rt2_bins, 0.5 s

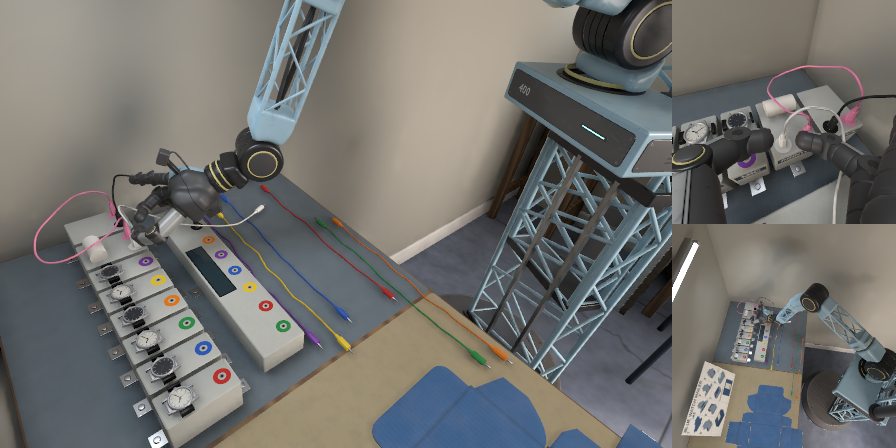R 965 10 110, 86 8 -51, 9 -100 -1, 23, tips 0 -24 158, 30 124 158, 0 23 160, -30 121 160. Base. Camera 756 662 612, -22 -76 -61, -97 21 9

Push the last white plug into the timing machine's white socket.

0 42 98 157 125 148 128 218 128 128 128 128 128 128 128 126 128 128 129 127 128 128 128
